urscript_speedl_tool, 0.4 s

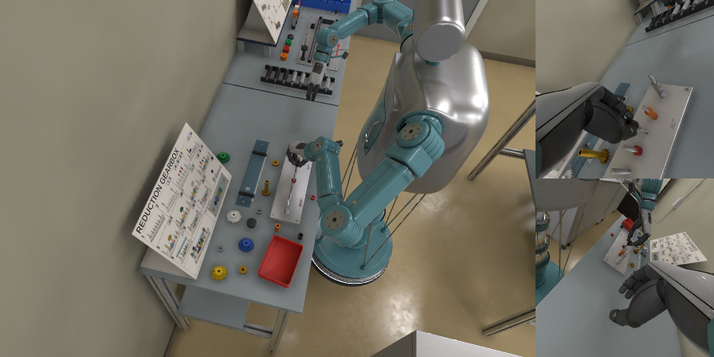R 244 1041 1137, 0 100 0, -40 0 -92, 34, tips 15 22 124, 21 72 126, 4 71 125. L 166 1091 825, 1 100 4, 73 2 -68, 10, tips 14 -32 125, 22 -58 125, 4 -55 125. Base. Camera 1180, 4 82 56, 100 -5 0

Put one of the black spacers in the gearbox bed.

speedl(in_tool([0.000, 0.000, 0.000, 0.00, 0.00, 0.00]), a=5) # right
rq_move(164) # right
set_thumb([0.000, 0.000, 0.000]) # right
set_index([0.000, 0.000, 0.000]) # right
set_middle([0.000, 0.000, 0.000]) # right
speedl(in_tool([0.001, 0.000, 0.007, 0.00, 0.00, 0.00]), a=5) # left
rq_move(255) # left
set_thumb([0.000, 0.000, 0.000]) # left
set_index([0.000, 0.000, 0.000]) # left
set_middle([0.000, 0.000, 0.000]) # left
set_base([0.000, 0.000, 0.000])
